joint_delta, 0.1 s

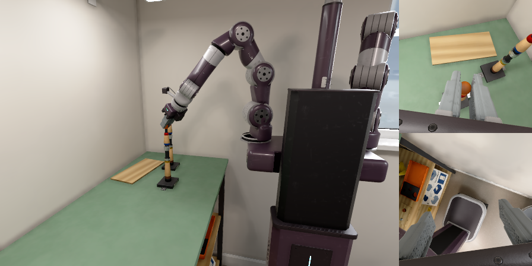R joints 27 -19 20 137 38 44 96, 286 -195 287, 24 36 -90, 51 -84 -20, 94. L joints 106 0 20 123 83 29 61, 55 588 300, 33 60 -73, 87 -48 0, 17. Torso joints 798. Base. Camera -832 231 504, 94 21 -25, 22 -98 0

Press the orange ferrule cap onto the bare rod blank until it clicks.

R502499499500499503500500 L499503481507468496535491 B500500500
